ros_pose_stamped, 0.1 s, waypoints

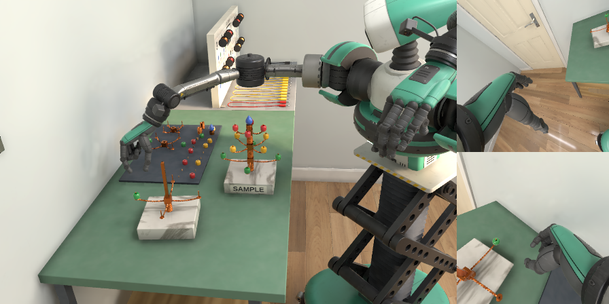R 719 -342 946, 11 24 -97, 91 -41 0, 16, tips 15 25 125, 16 69 126, 6 43 71, -10 40 62, -22 40 56. L 401 268 1187, 0 0 -100, -100 0 0, 96, tips 15 12 123, 21 -106 124, 4 -106 125, -13 -107 122, -28 -104 102. Base. Camera 995 698 1537, -43 -77 -47, -86 51 -6
right_pose: {position: {x: 0.7189, y: -0.3422, z: 0.9461}, orientation: {x: -0.834, y: -0.536, z: -0.111, w: 0.070}}
right_gripper: {position: 0.0160}
right_thumb: {thumb_x: 0.0148, thumb_y: 0.0251, thumb_z: 0.1245}
right_index: {index_x: 0.0155, index_y: 0.0691, index_z: 0.1260}
right_middle: {middle_x: 0.0065, middle_y: 0.0432, middle_z: 0.0710}
right_ring: {ring_x: -0.0100, ring_y: 0.0400, ring_z: 0.0624}
right_little: {little_x: -0.0219, little_y: 0.0397, little_z: 0.0557}
left_pose: {position: {x: 0.4006, y: 0.2685, z: 1.1872}, orientation: {x: -0.707, y: 0.707, z: 0.000, w: 0.000}}
left_gripper: {position: 0.0960}
left_thumb: {thumb_x: 0.0151, thumb_y: 0.0120, thumb_z: 0.1231}
left_index: {index_x: 0.0211, index_y: -0.1057, index_z: 0.1242}
left_middle: {middle_x: 0.0040, middle_y: -0.1062, middle_z: 0.1253}
left_ring: {ring_x: -0.0125, ring_y: -0.1069, ring_z: 0.1215}
left_little: {little_x: -0.0281, little_y: -0.1044, little_z: 0.1022}
base: {forward: 0.0000, left: 0.0000, turn_left: 0.000}

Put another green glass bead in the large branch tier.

right_pose: {position: {x: 0.6772, y: -0.4328, z: 0.9338}, orientation: {x: -0.861, y: -0.491, z: -0.116, w: 0.062}}
right_gripper: {position: 0.0162}
right_thumb: {thumb_x: 0.0150, thumb_y: 0.0248, thumb_z: 0.1245}
right_index: {index_x: 0.0155, index_y: 0.0690, index_z: 0.1259}
right_middle: {middle_x: 0.0065, middle_y: 0.0435, middle_z: 0.0717}
right_ring: {ring_x: -0.0101, ring_y: 0.0408, ring_z: 0.0658}
right_little: {little_x: -0.0217, little_y: 0.0398, little_z: 0.0575}
left_pose: {position: {x: 0.4009, y: 0.2686, z: 1.1870}, orientation: {x: -0.707, y: 0.707, z: 0.000, w: 0.000}}
base: {forward: -0.0001, left: 0.0007, turn_left: 0.001}
